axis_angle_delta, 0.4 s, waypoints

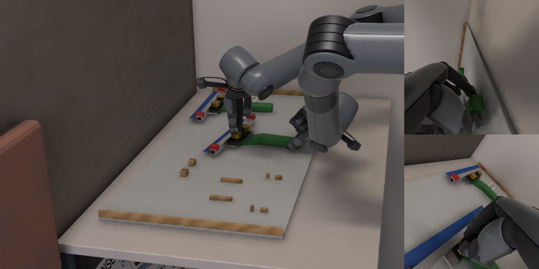R 668 -204 57, 1 -4 -100, 24 -97 5, 8, tips 23 36 123, 25 59 124, 6 62 126, -13 40 67. L 521 -211 25, 69 -12 -72, -2 98 -18, 10, tips 14 -27 123, 25 -64 125, 6 -45 63, -14 -43 56. Camera 239 1329 650, 30 -88 -36, -95 -30 -5

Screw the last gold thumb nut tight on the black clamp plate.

right position: 0.1 -0.1 0.6; rotation: -0.04 -0.32 0.95 1.6; gripper: 0.9; thumb: -0.5 -0.1 0.1; index: 0.0 0.0 0.0; middle: 0.0 -0.2 -0.1; ring: 0.0 0.0 0.0
left position: 0.0 0.0 -0.5; rotation: 0.92 0.36 -0.14 0.8; gripper: 0.0; thumb: 0.7 -2.8 -1.0; index: -0.2 2.8 -1.3; middle: 0.0 0.0 0.0; ring: 0.0 0.0 0.0
